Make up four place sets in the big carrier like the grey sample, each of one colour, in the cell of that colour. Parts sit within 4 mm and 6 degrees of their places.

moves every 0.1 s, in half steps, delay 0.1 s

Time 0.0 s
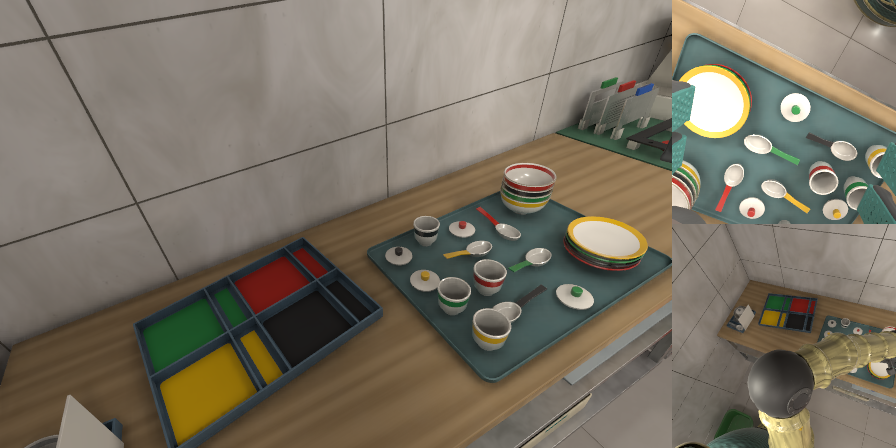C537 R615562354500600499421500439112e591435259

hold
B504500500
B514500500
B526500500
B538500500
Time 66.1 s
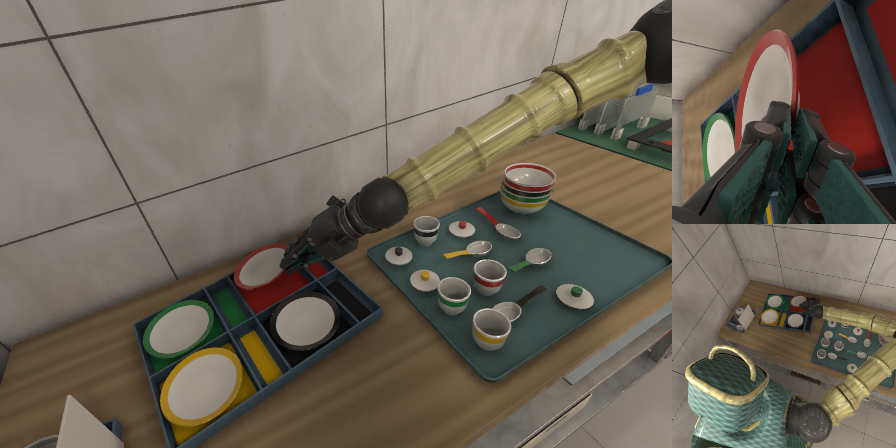C537 R465620380421560512559580491005e620539391

R505534498498500486500
R503526499498500484500
R502524496498500484500
R501522498498500486500
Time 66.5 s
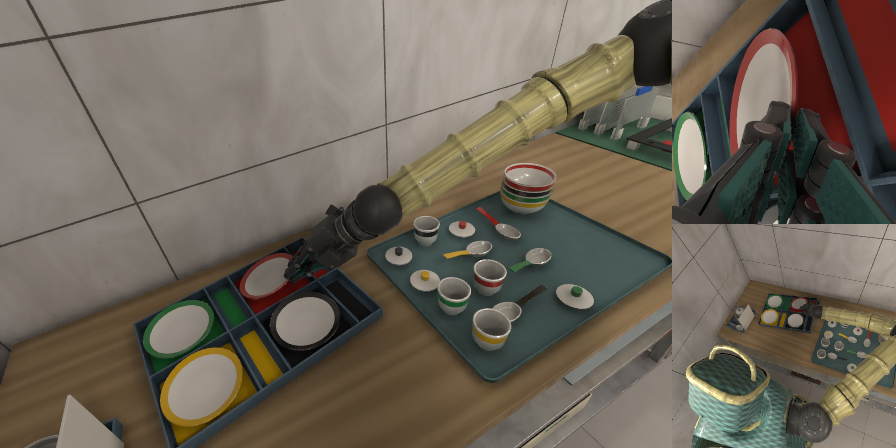C537 R466626380425566511565576490005e616536390

R498516499499500488500
R496512500500500491510
R496508500499500493506
hold
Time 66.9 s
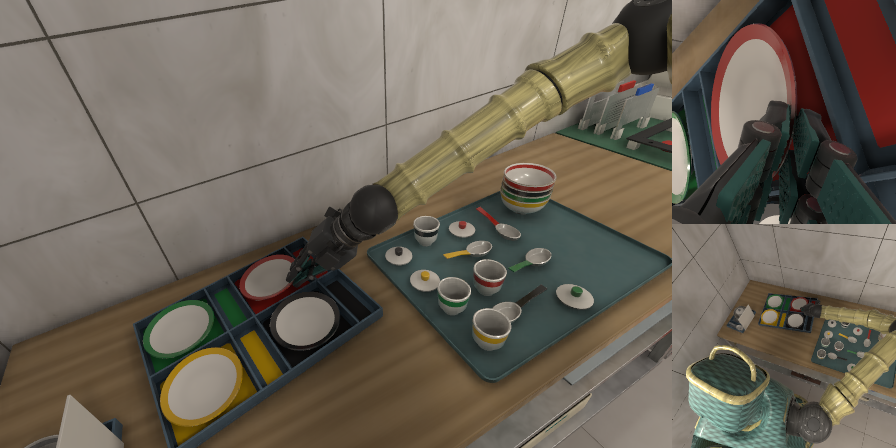C537 R467629380429570510569572490011e612532390

hold
hold
hold
R499500497
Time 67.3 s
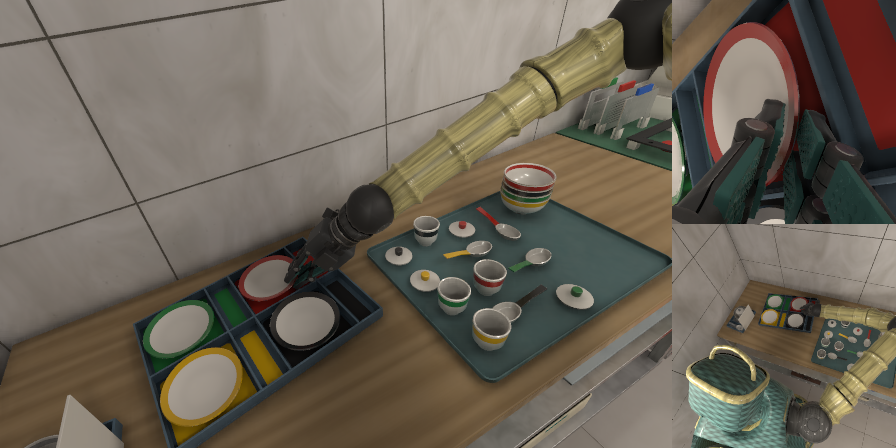C537 R466629380431571510571570490013e610530390

hold
hold
R505494498501502498500
R514486498
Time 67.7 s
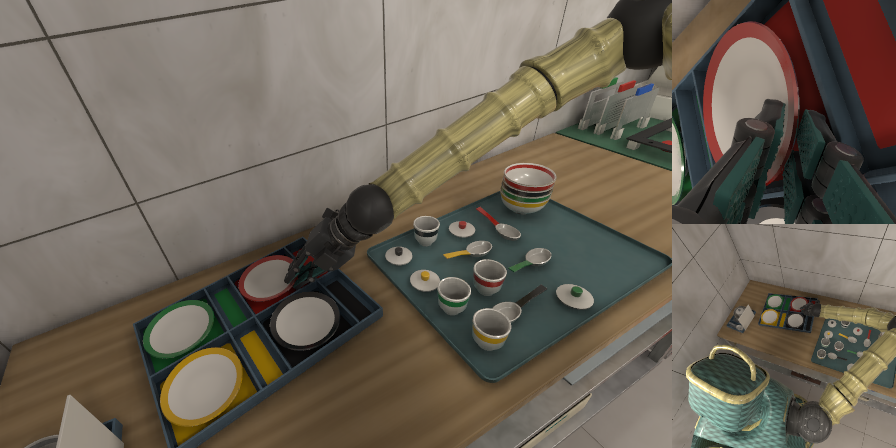C537 R466629380431571510571570490013e610530390

R520480496
R525474498
R535468505499504497500
R549466513500508496500
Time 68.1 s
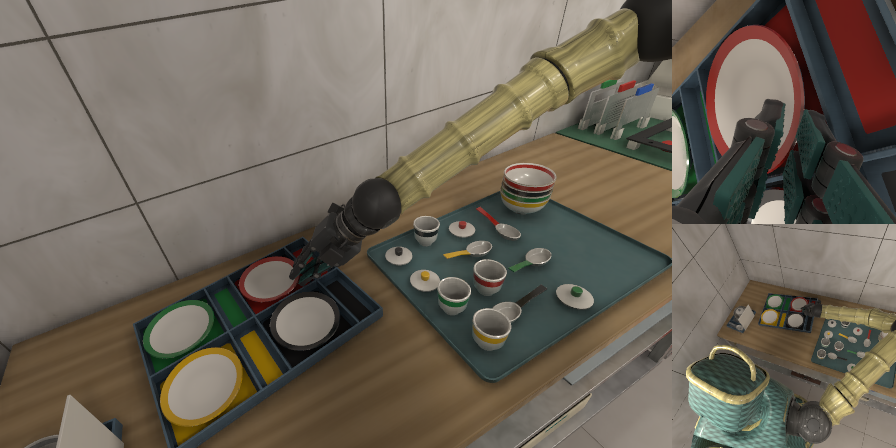C537 R471625379431572511571570489012e615527389

R572462519499514493500
R590462525497520492500
R597464528498524490500e584468483
R599468529496526489516e582472480
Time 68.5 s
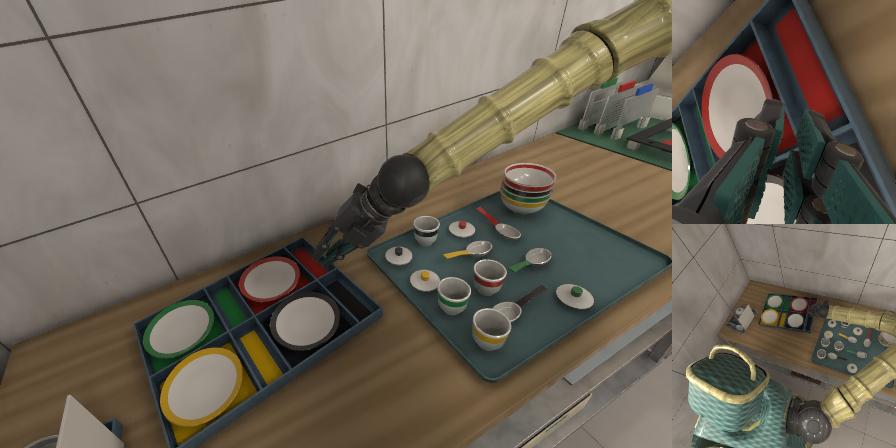C537 R486617383436575517572567481013e630520387

R599470529496526489500
R601474530497528488500
R601474530495530487500
R601476530492532488500
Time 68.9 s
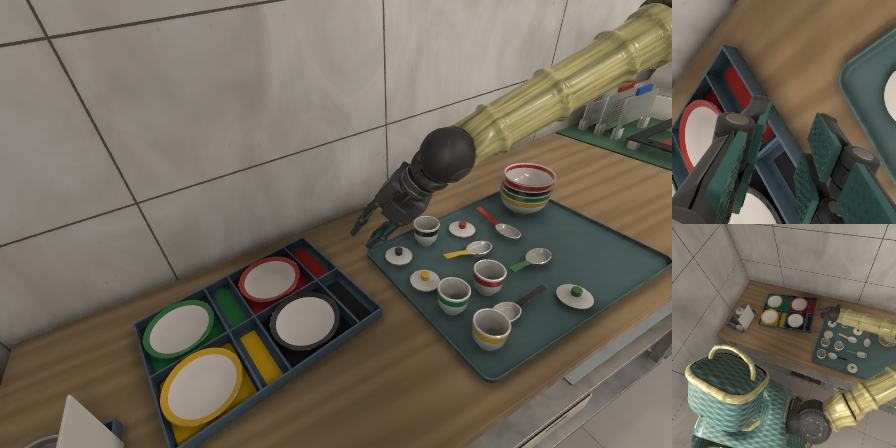C537 R511609390448580528571560462028e654516380

R601478530492534488500
R601478528491536487500
R601480530491536487500
R601482530491536487500
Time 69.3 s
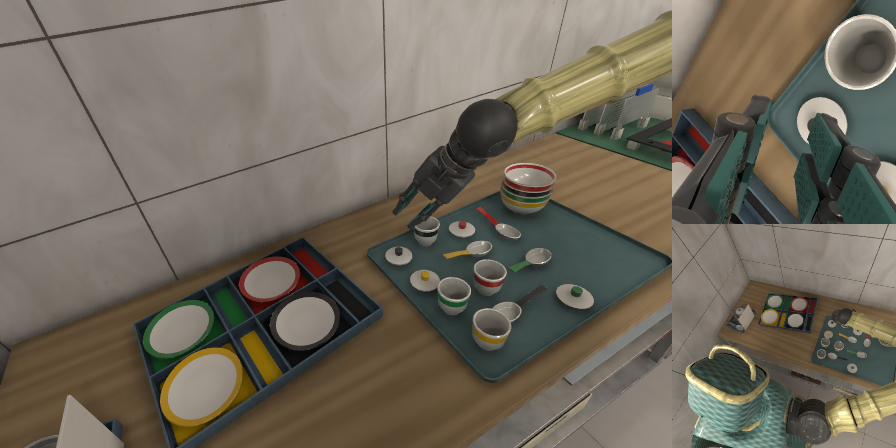C537 R531605396460585534564552444028e667516375

R601484528490536489500
R601484528490534489500
R603484529489534491500
R605486530488534492500
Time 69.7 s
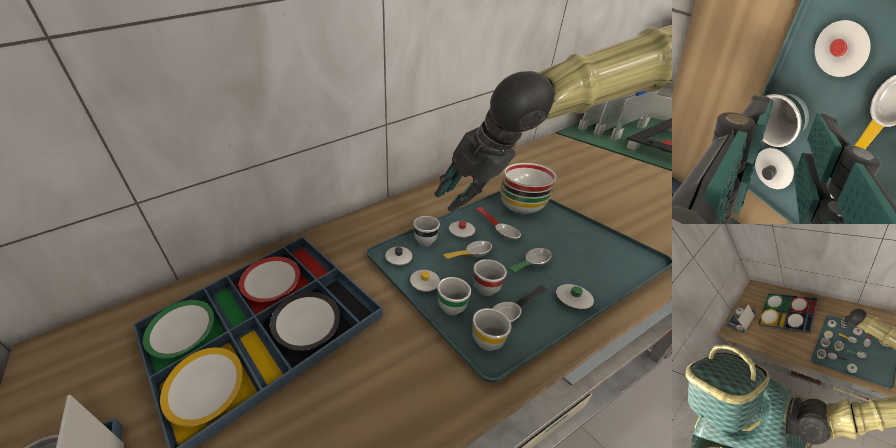C537 R553601402476590535550543425028e683521367

R605490530488532492500
R603492529488530492500
R597494528490526493500
R591498526492522494500
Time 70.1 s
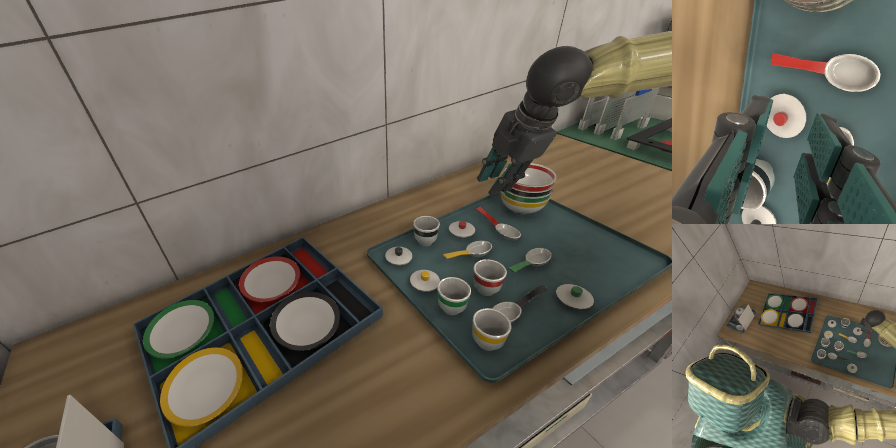C537 R577599408488594531532533411028e698532357

R583502524494520495500
R573504522493518497500
R564508518495516498500
R554510516497512497500
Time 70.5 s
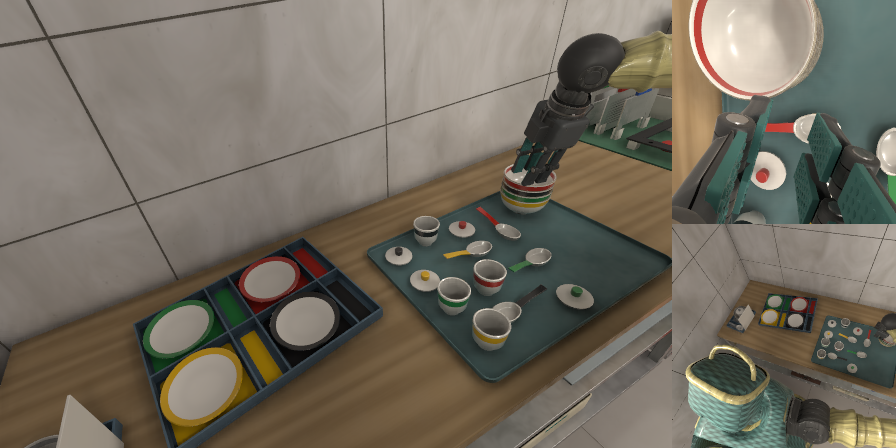C537 R595599413494596526519527406028e708544349

R544512513497510497500
R533512510
R518508504499504497500
hold
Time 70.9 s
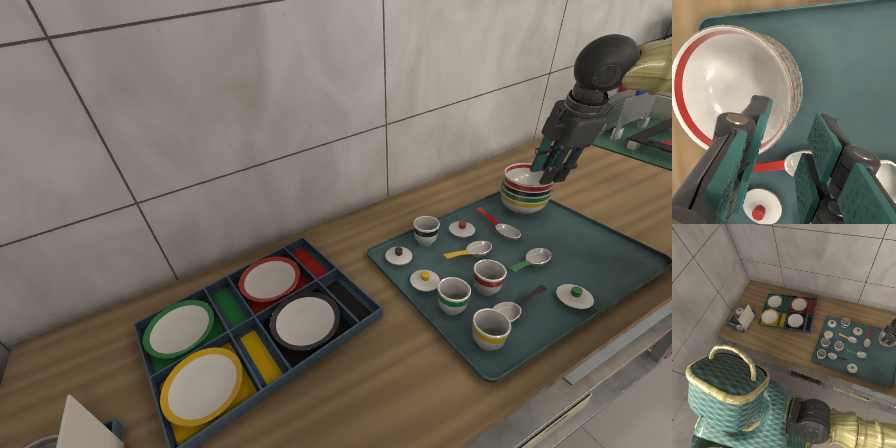C537 R605602416497597524513525404028e712551344

R498500499500500500500
hold
R498500499
R497510503
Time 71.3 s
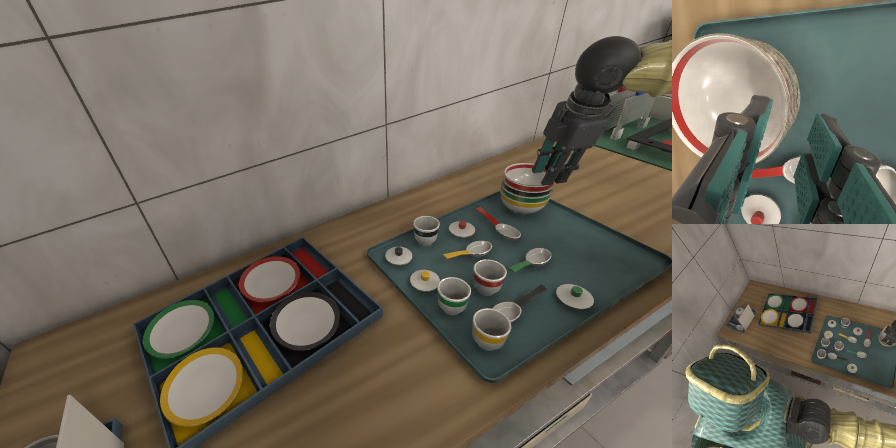C537 R606602416497597524512524404028e712552344

R492522507
R492528507
R497526507
R498522505
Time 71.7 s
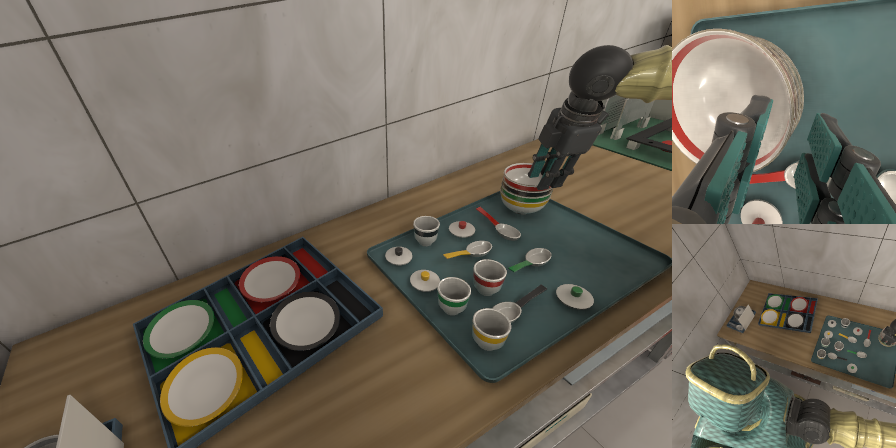C537 R605607418497597524512524404028e711550345

R498518504
R499512502
R499506502
R498502499
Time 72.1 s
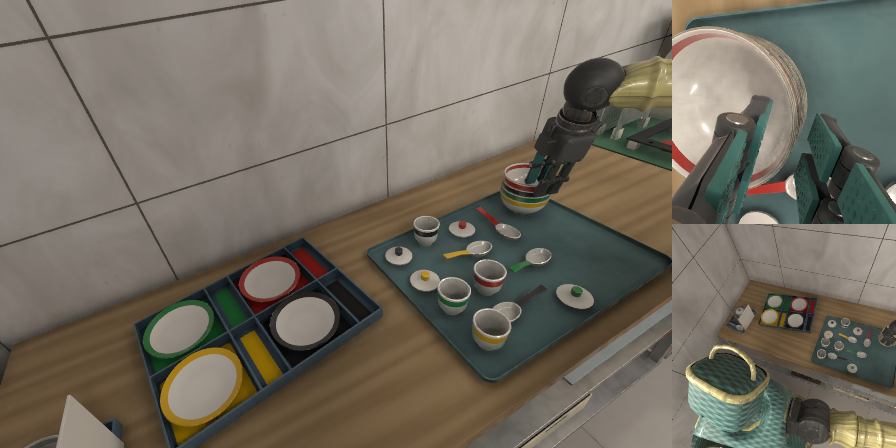C537 R605611419497597524512524404028e711549346

hold
R498498499500500500472
hold
hold
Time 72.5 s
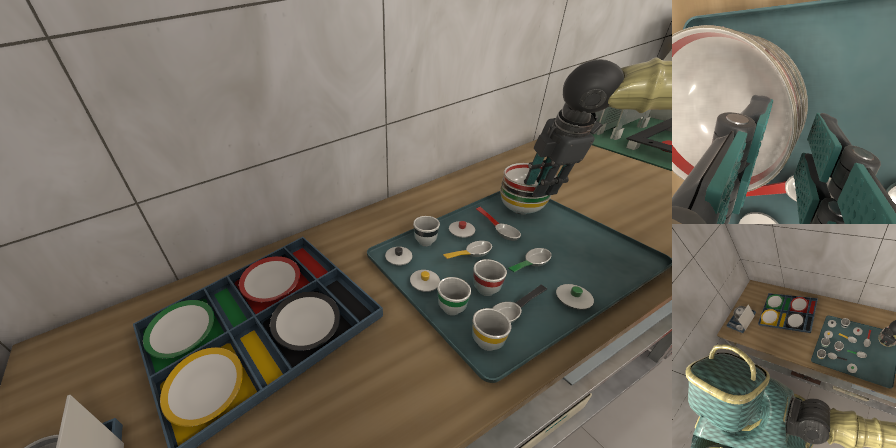C537 R605611419497597524512524404025e710549346

hold
hold
R499496497
R499492497
R499490497
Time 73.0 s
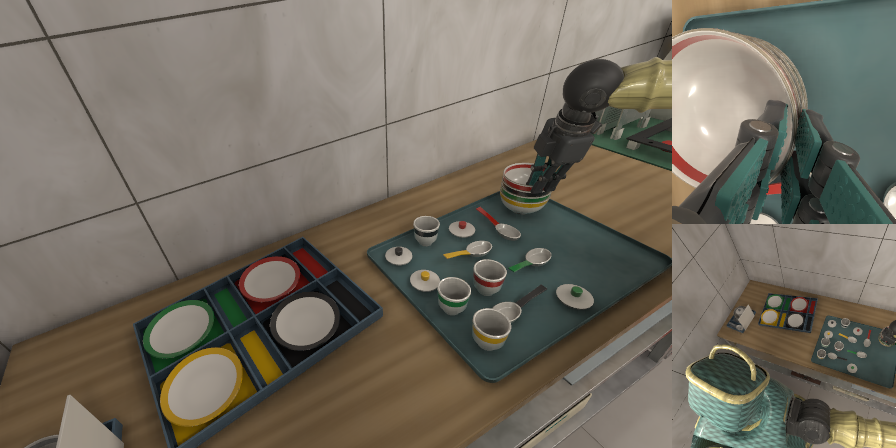C537 R605611419497597524512524404009e711549346

R499490497
R498492499
hold
hold
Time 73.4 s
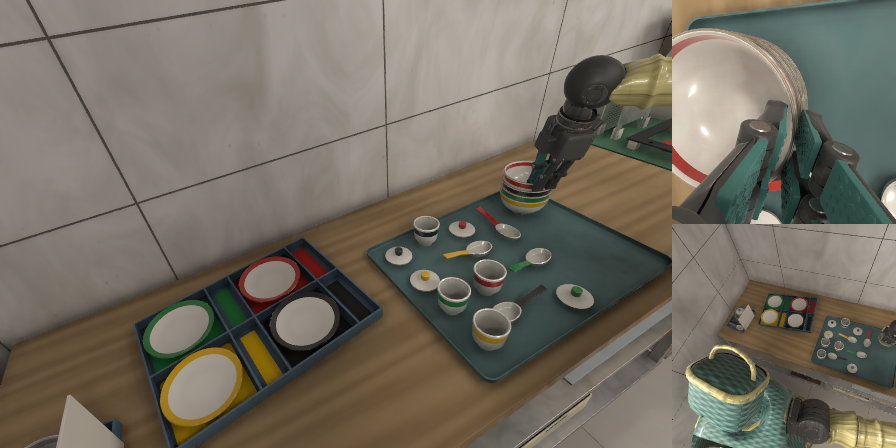C537 R605610419497597524512524404009e711549346

hold
R501476498
R499452497502498501500
R487432494
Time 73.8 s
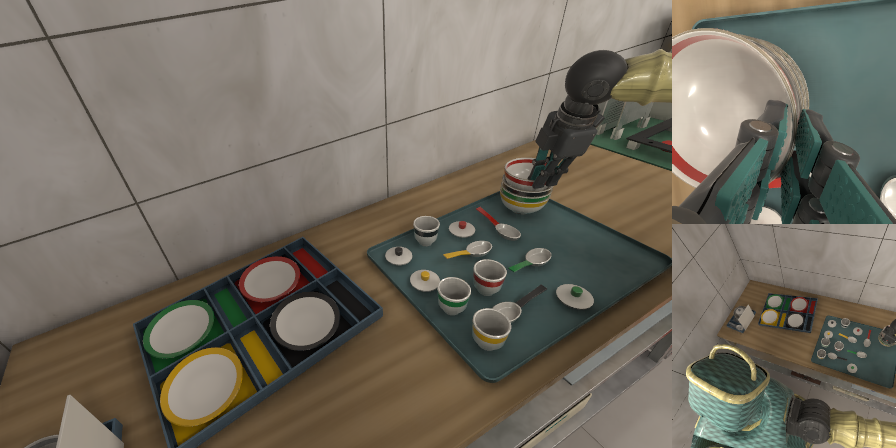C537 R605606419497597524512524404009e711549346

R470424489500496500500
R436442482501486498500
R406468475501478498500
R392482471500474500500
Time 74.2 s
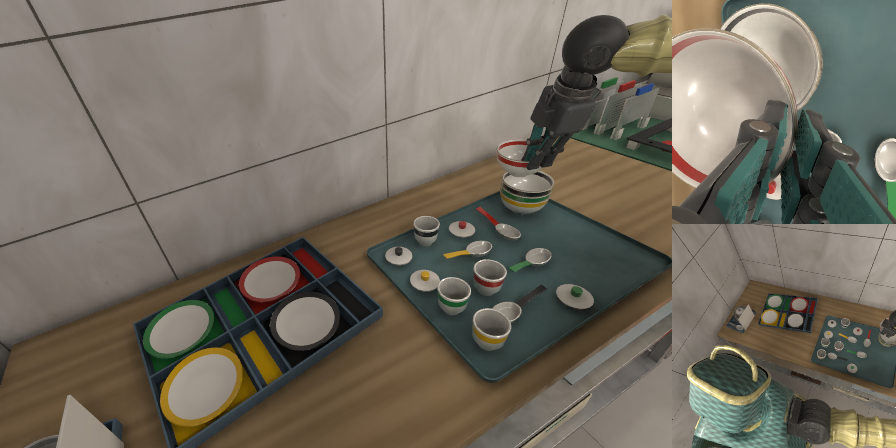C537 R592593416495597524522524405009e704537353

R391490469502472501500
R391494469502470501500e436440544
R391498469501468503500
R394504472499466502500
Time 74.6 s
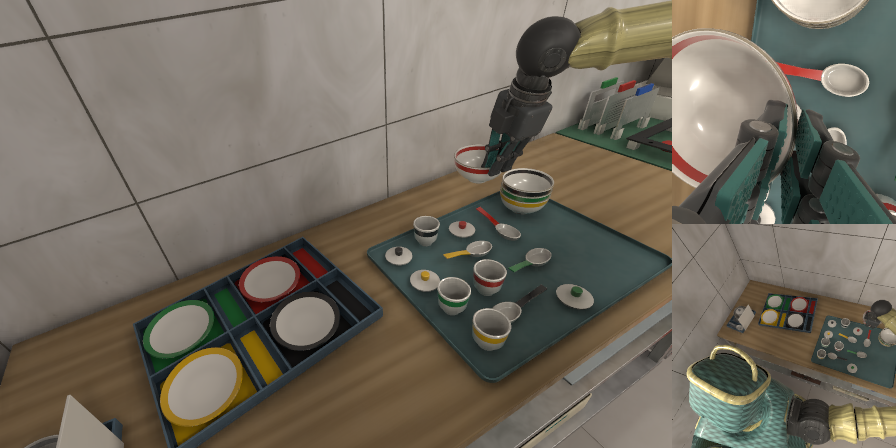C537 R568592410490597522543524413009e688521363

R398506474499464502500
R401508475501464503500
R401508475501464503500
R400506473501462503500
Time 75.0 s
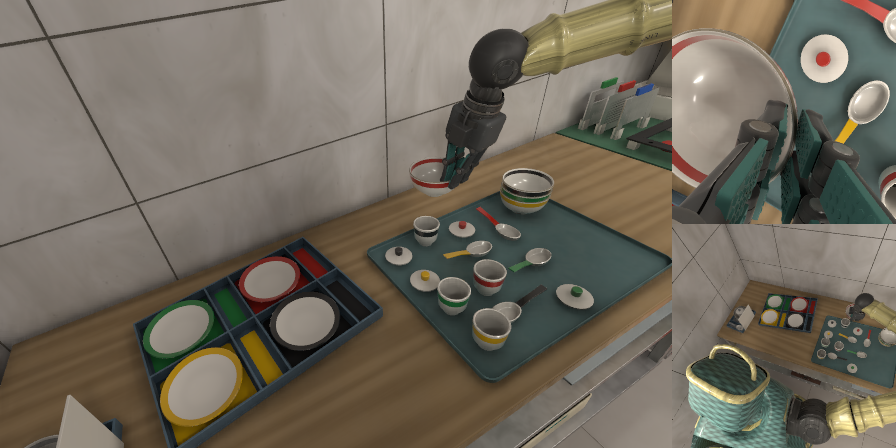C537 R549594405485597519562524425009e675513370

R402506474501462503500
R407510473501462503500
R408512476502462501500
R406512475502464501500e414496525
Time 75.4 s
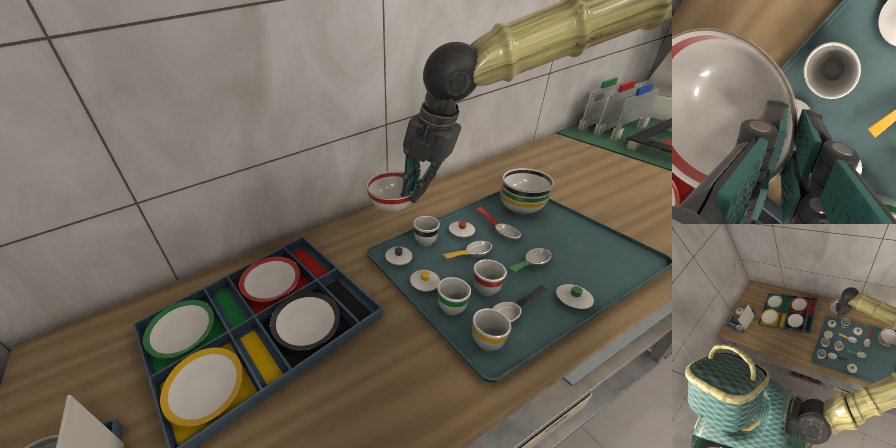C537 R528596400480597514581524447009e656507377

R402512474499464502500
R400514473499462502500
R400516475501464503500
R398520474501466503500
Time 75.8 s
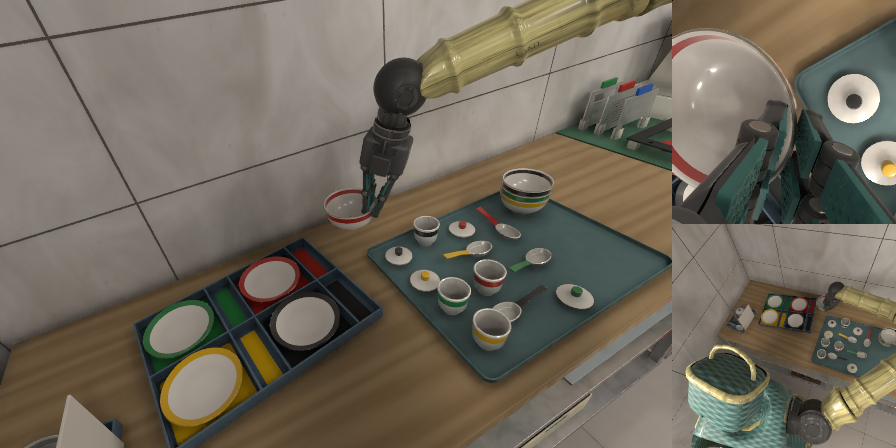C537 R506599394478597508593524471009e636505382

R396520473501466503500
R397522471501468503500
R398524474501470503500
R401526475501474503500
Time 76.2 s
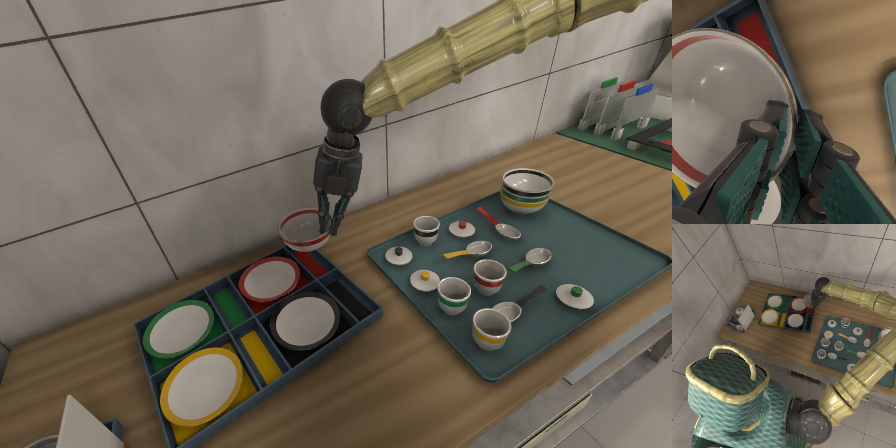C537 R484604388476597502597524495009e613507385

R406528475502476501500e411534502
R424528479502482501500e428534500
R447526487501488503500e448524499
R472512494
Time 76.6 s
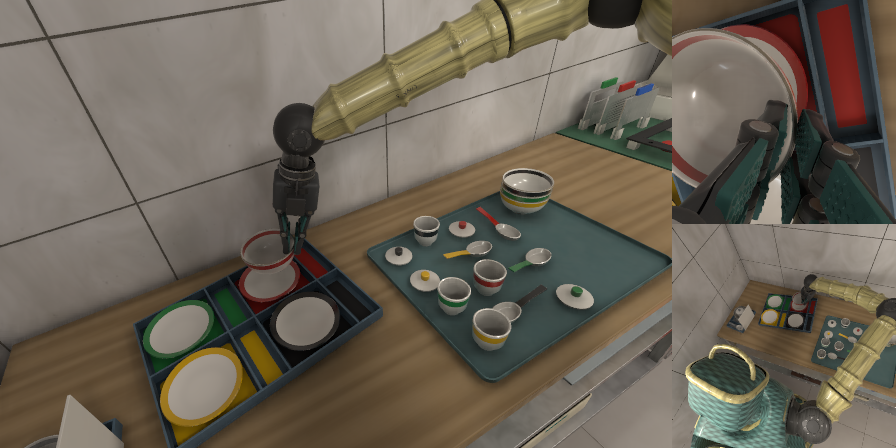C537 R465610384477597498597523511009e594514385

R494502499499498502500
hold
R500500500
hold
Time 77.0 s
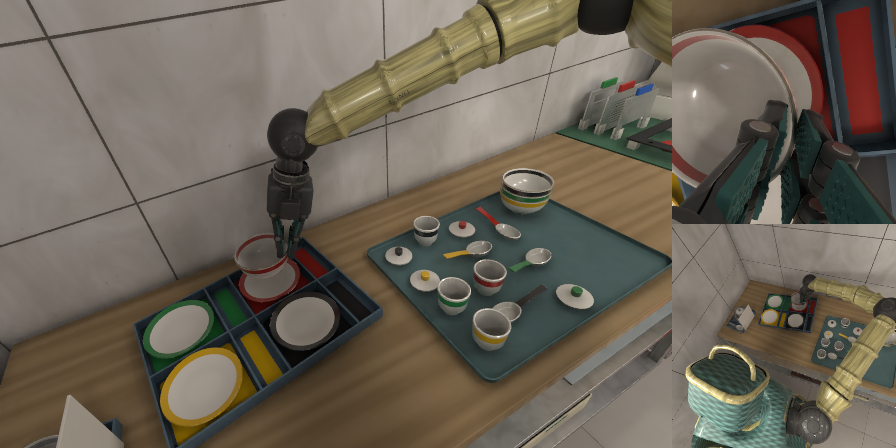C537 R463611383476597497596524513009e590515385

hold
R501514503
R500530504498500499500
R500534504
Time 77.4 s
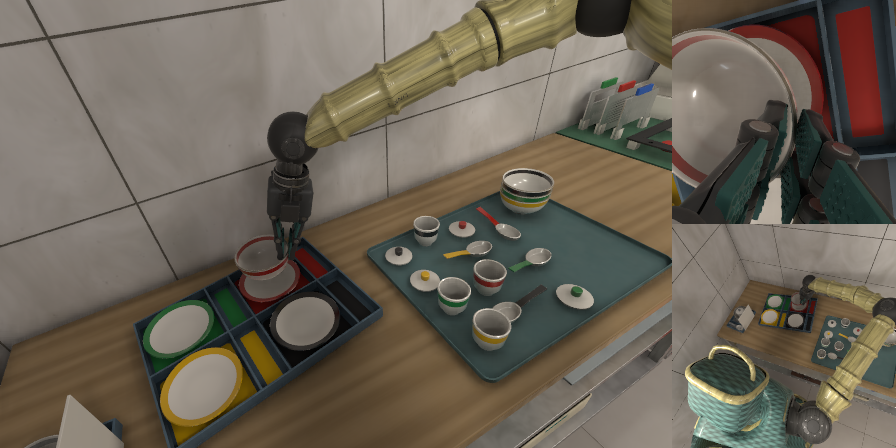C537 R463615384476597497596524512009e589517386

R498528504
R500518500500500500500
R501510498
R500506500
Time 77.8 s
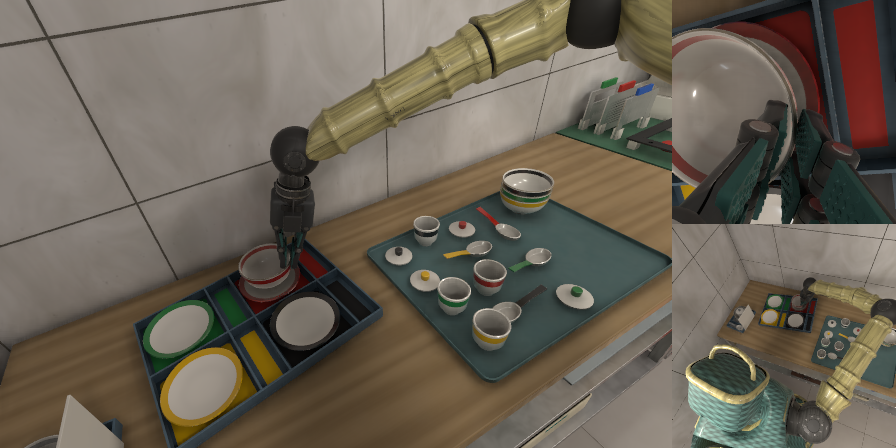C537 R463620384477597496596523512009e588520386

R498504499500500500513
hold
hold
hold
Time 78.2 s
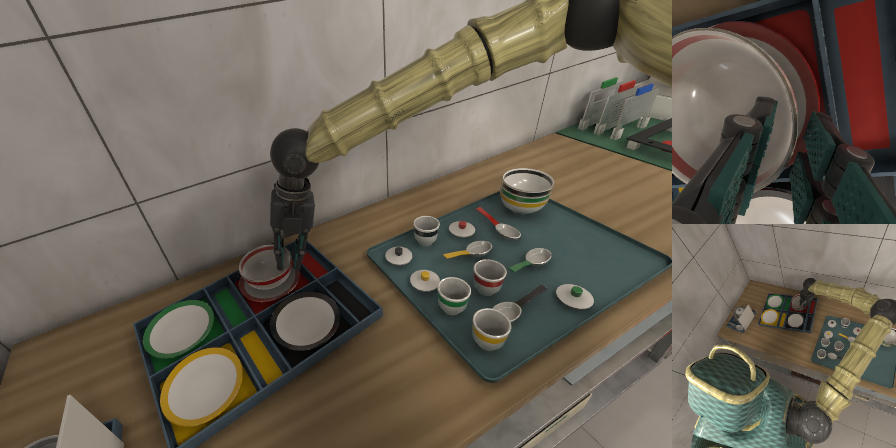C537 R463621384477597496596523512022e588520386

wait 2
R509480500
R523460504
R552452512502494496500
R580458518501486494500
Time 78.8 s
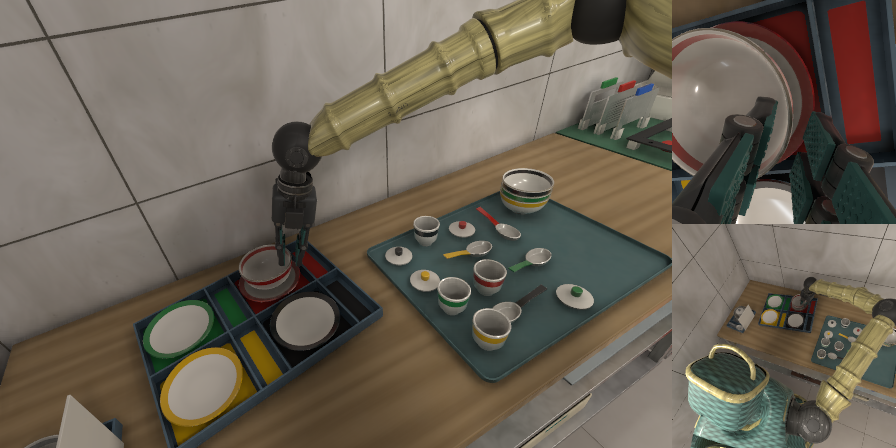C537 R465616385477597496596523512022e591518386

R596466526501482492500
R602474526502480490500
R605476525500480489500
R605480525501478487506
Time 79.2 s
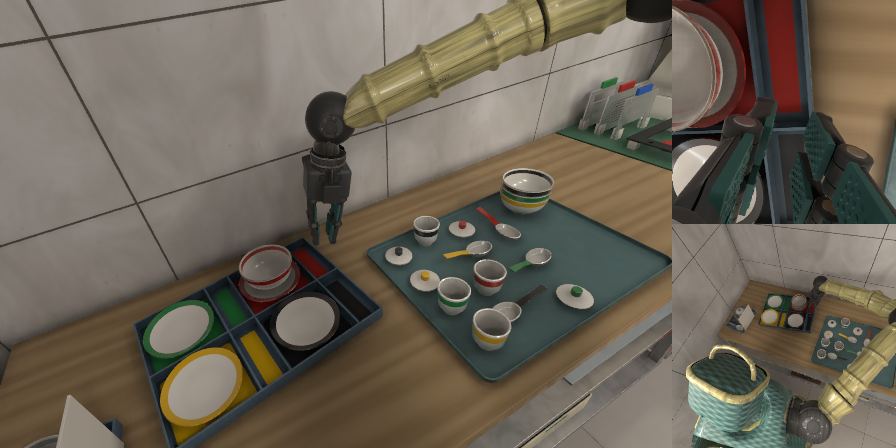C537 R488608390483598496595517527022e614513386

R605484525503476488500
R605486525506474487500e582500493
R609486527506472487500
R609488527506472487500
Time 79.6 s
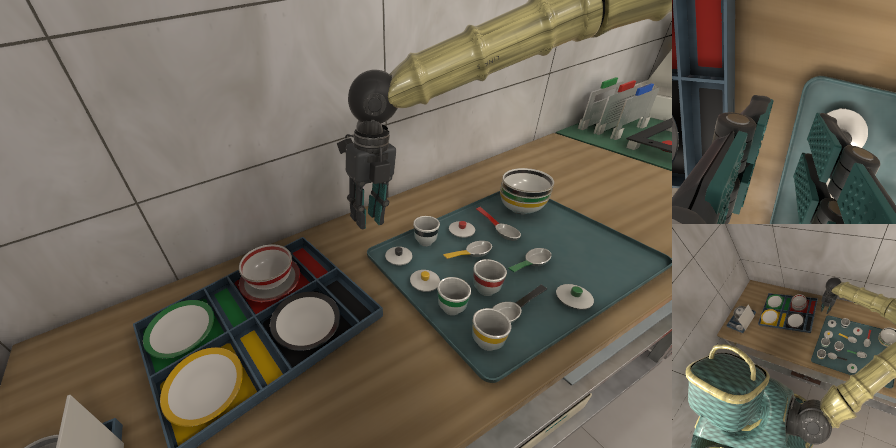C537 R508604395491600496590510542028e628512385

R606490528507470485500
R604490527508470486500
R607492526508470486500
R609494527510470487500
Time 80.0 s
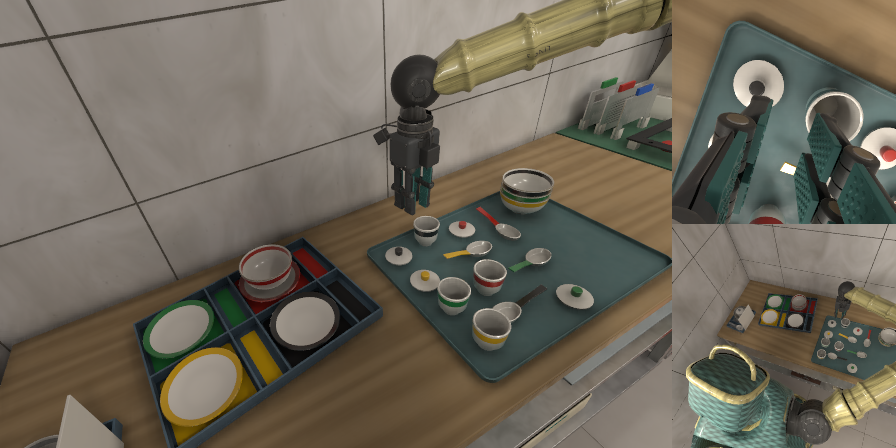C537 R532602401500600501579500561028e646512382

R608496529509472489500e588522474
R606498528509472489500
R609500527509474491500
R609502527510476492500
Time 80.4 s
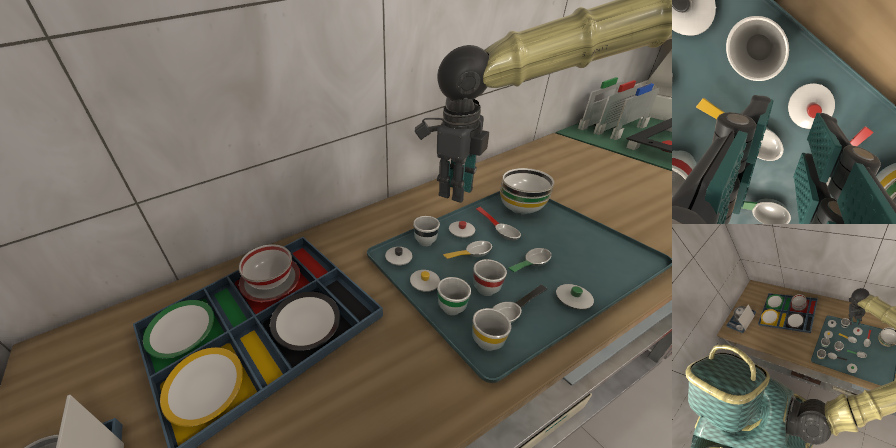C537 R556601407506599509563490577028e666517375

R607504526510476492500
R606508528508478493500
R604514527508480493500
R599518525509482495500
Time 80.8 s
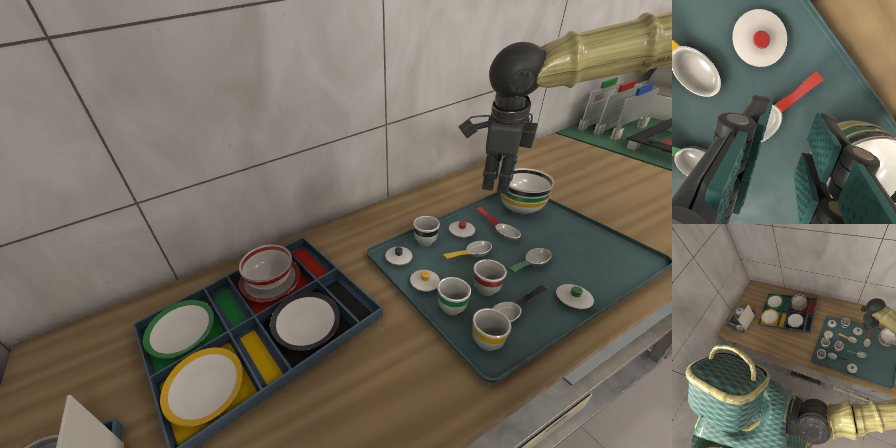C537 R579602413508598517548482586028e687526365

R579520520506486496500
R555520514504492495500
R527512508
R506504501
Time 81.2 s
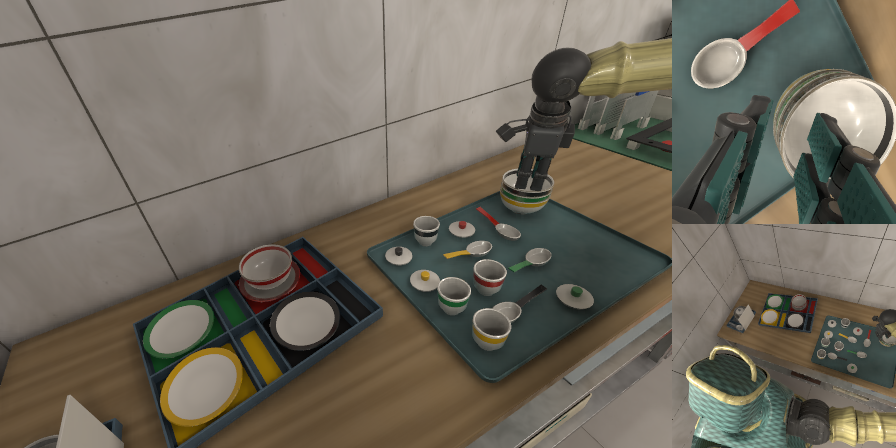C537 R597606418508597522538477589028e701537356

hold
hold
hold
R498516504500498500500
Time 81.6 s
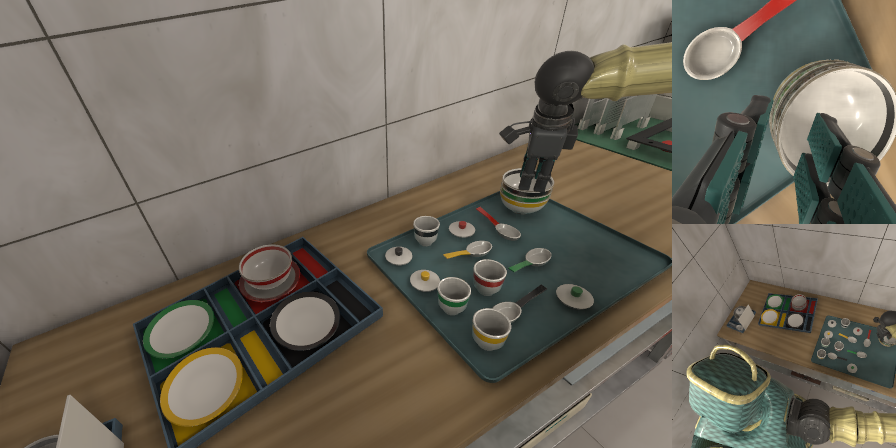C537 R598607418509597522538476589028e701538355

R500532509
R500534509
R499526506
R501516503
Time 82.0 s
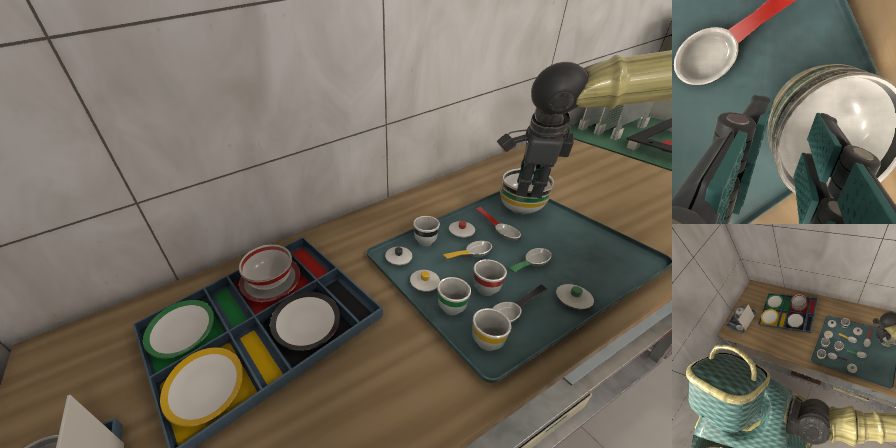C537 R598612419509597522537476590028e700538356

R500510500
hold
hold
R500500500500500500472
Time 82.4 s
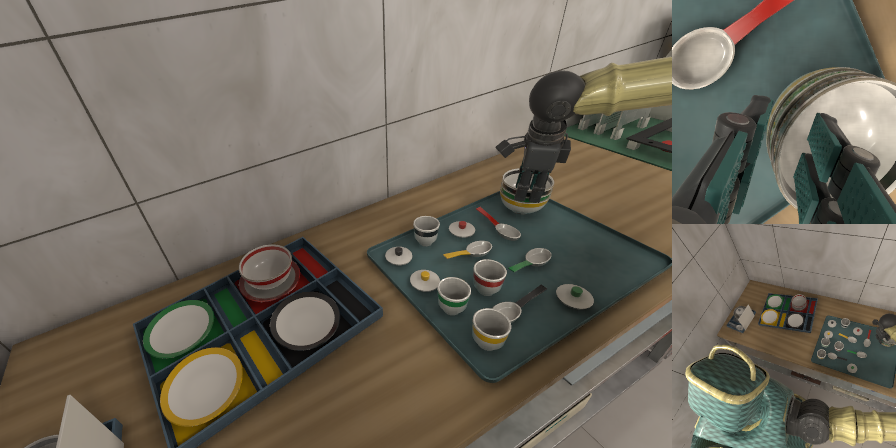C537 R598615420509597522537476590028e700538356

hold
hold
hold
hold
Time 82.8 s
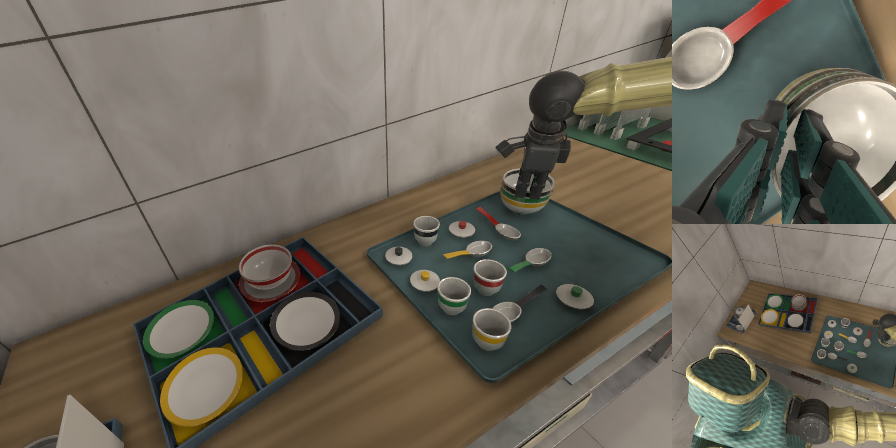C537 R598615420509597522537476590009e700538356

R499496497
R499492497
R498488499
R498486499
hold
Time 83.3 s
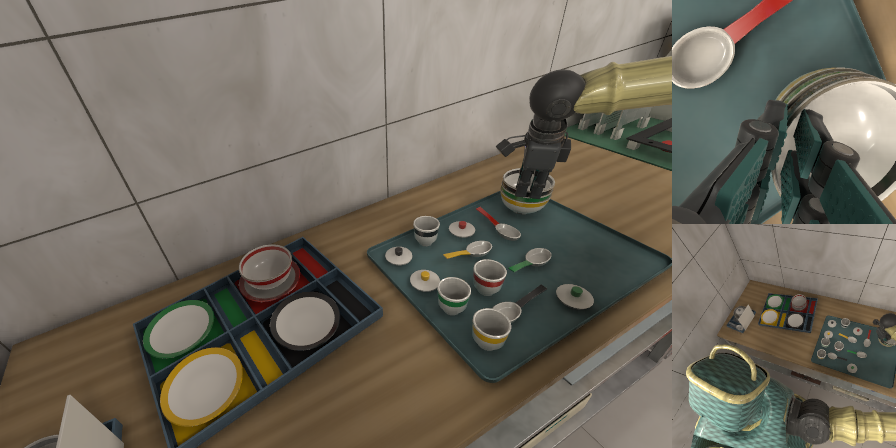C537 R598614420509597521537477590009e700538356

hold
hold
hold
hold
hold
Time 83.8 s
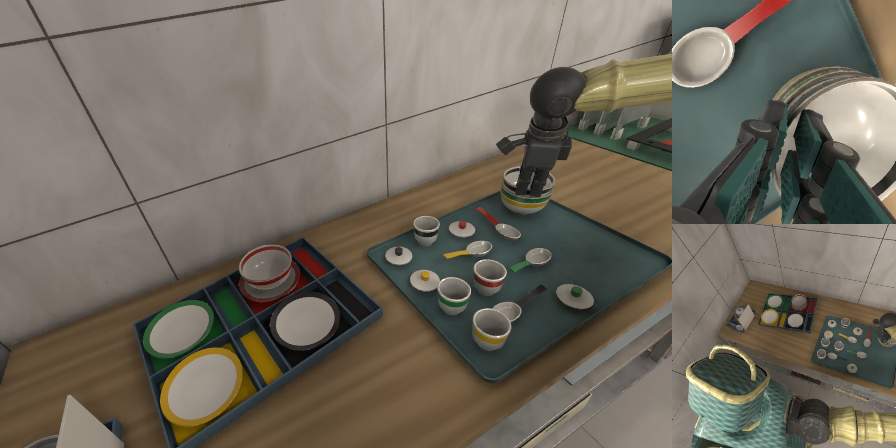C537 R598613420509597522537476590009e700538356

R498476499
R496452498
R489430491
R476422480503498499500
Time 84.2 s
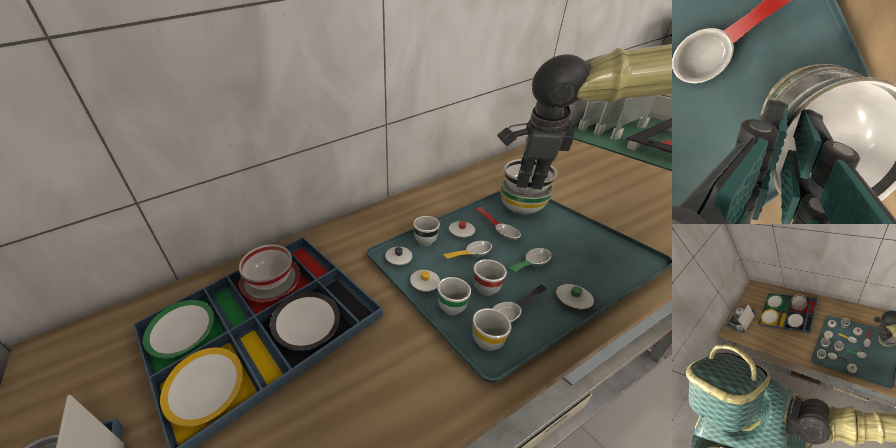C537 R598607420509597522537476590009e701538356

R448440465501488498500
R422464450500480500500e461466528
R410482442500478500500
R407492439500476500500
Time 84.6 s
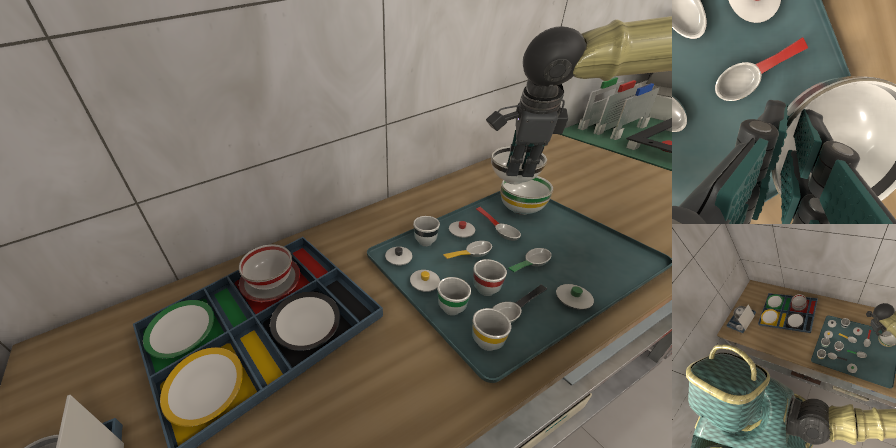C537 R585596411507597524528475593009e696532359

R409494439500474500500
R409498439500472500500
R409502439499468502500
R409504439499468502500
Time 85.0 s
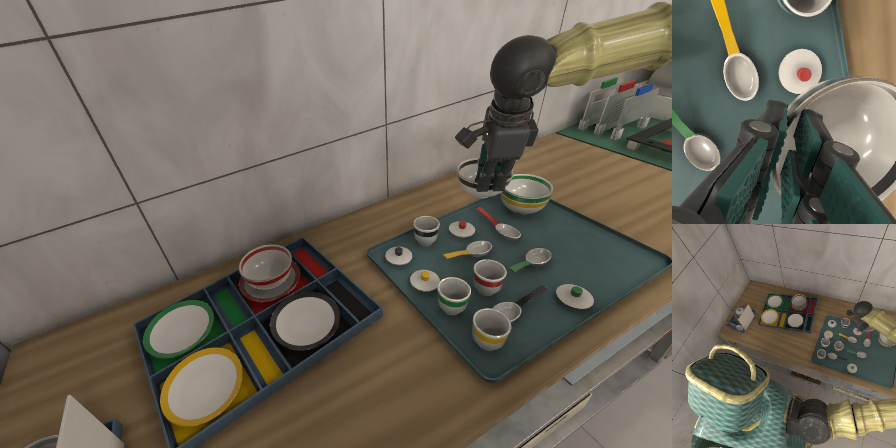C537 R565595398502597525508475597009e683521367

R409506439500466500500
R409506439500464500500e421470530
R407508439499464502500e417476529
R409510439497464501500e415476528
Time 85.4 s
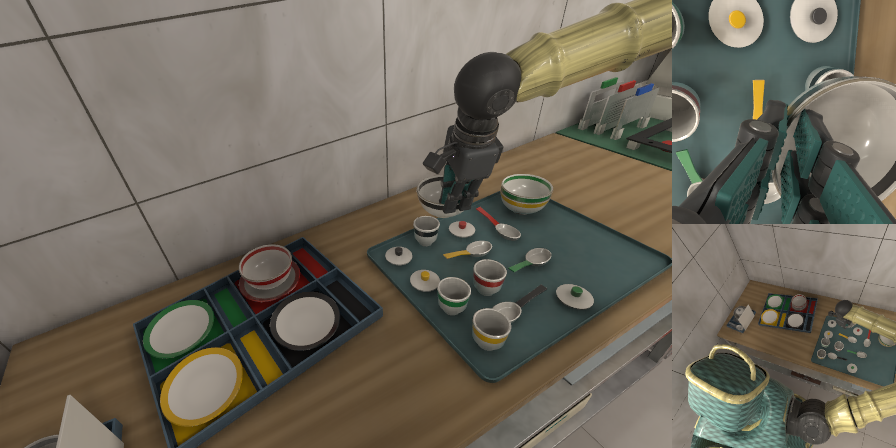C537 R545596385496597524482476595009e666513374

R411510440500464500500
R409512439500464500500
R409514439499464502500
R409514439499466502500e405492517
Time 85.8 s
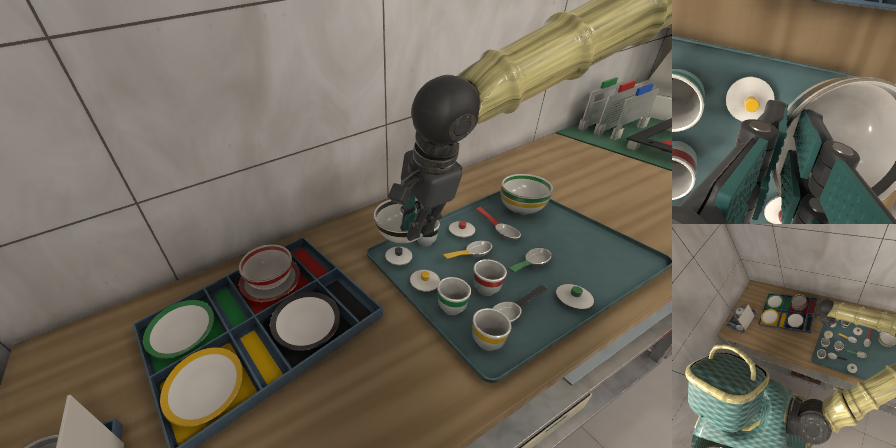C537 R525599372491597522457477587009e645507380

R411516440499468502500
R410520442499468502500
R408522441499470502500
R411524440500474500500
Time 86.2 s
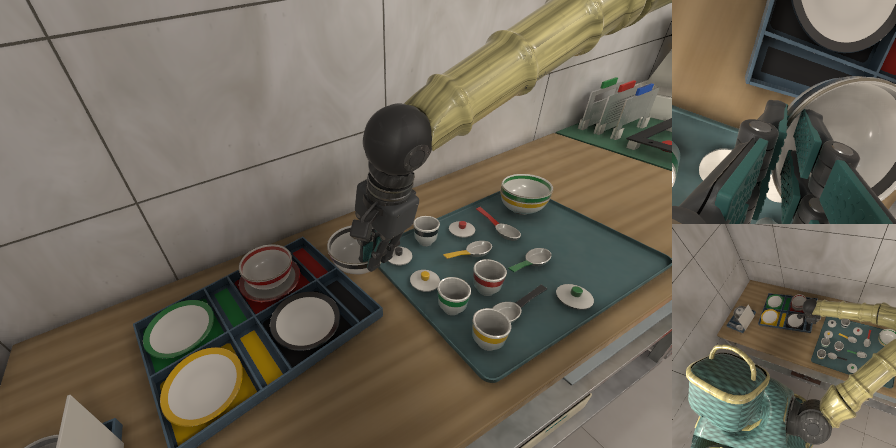C537 R505603360486597518437477574009e623505383

R414526442500476500500e398510502
R419528446501478503500e406518499
R436530458501484503500
R454524471499488502500
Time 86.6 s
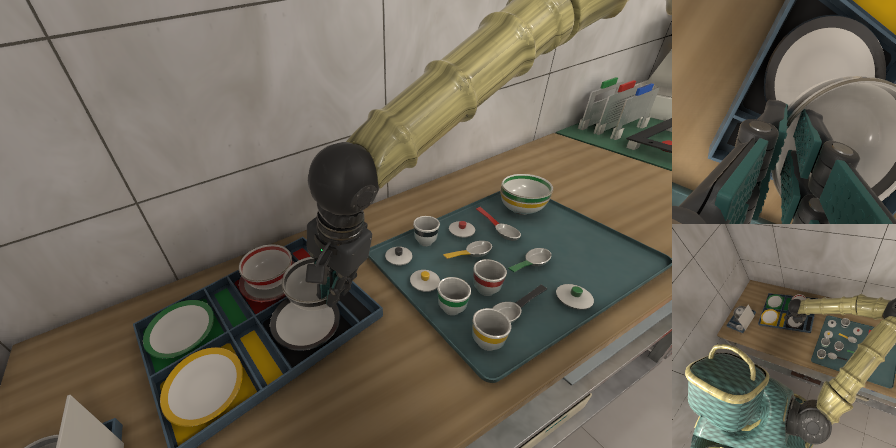C537 R487609348483597515425477562009e600506384

R476512485
R494504495
hold
R500500500
